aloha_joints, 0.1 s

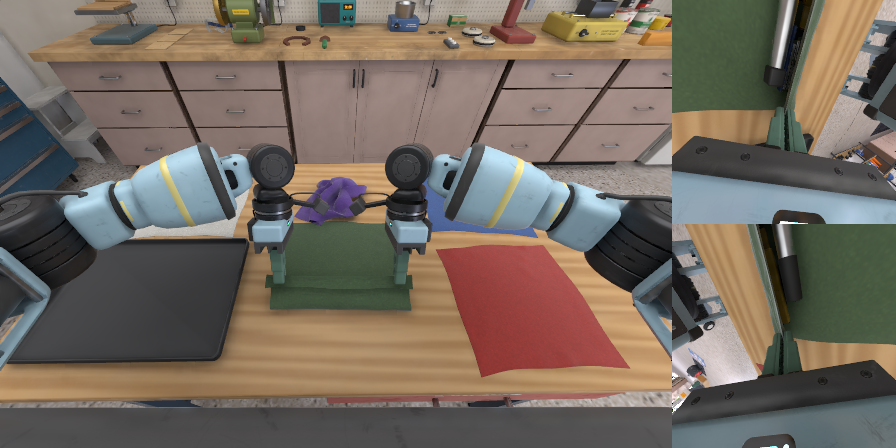R joints 97 28 -83 90 103 -103 -25, 422 -121 919, -48 0 -88, 88 0 -48, 2. L joints 97 25 -83 88 103 -103 -25, 425 108 917, -48 0 -88, -88 1 48, 3. Torso joints 447. Base. Head 0 49. Camera 169 0 1358, 66 0 -75, 0 -100 0
[1.699, 0.441, -1.456, 1.539, 1.795, -1.791, -0.440, 0.03, 1.695, 0.480, -1.448, 1.576, 1.791, -1.797, -0.435, 0.02, 0.447, 0.000, 0.000, 0.000, -0.001, 0.849]

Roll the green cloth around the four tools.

[1.707, 0.412, -1.493, 1.452, 1.814, -1.788, -0.497, 0.05, 1.718, 0.454, -1.508, 1.492, 1.826, -1.781, -0.493, 0.00, 0.447, 0.000, 0.000, 0.000, -0.001, 0.849]
